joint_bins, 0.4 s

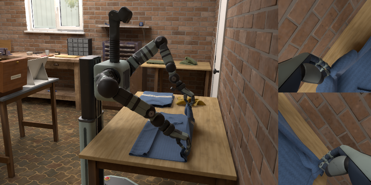R joints 120 69 29 114 10 31 -67, 524 -339 856, 25 0 -97, 97 2 25, 0, tips 15 39 102, 16 50 106, 3 44 103, -10 41 102. L joints 135 20 34 119 36 19 -5, 516 137 933, 6 0 -100, -100 5 -6, 0, tips 14 -41 101, 20 -49 106, 3 -46 104, -10 -42 102. Torso joints 706. Base. Camera 553 -1478 1438, -22 94 -26, 97 23 2

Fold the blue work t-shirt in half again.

129 143 122 139 111 136 107 0 128 128 128 128 128 128 128 128 128 128 128 128 136 117 132 161 149 144 177 0 128 128 128 128 128 128 128 128 128 128 128 128 128 128 128 128
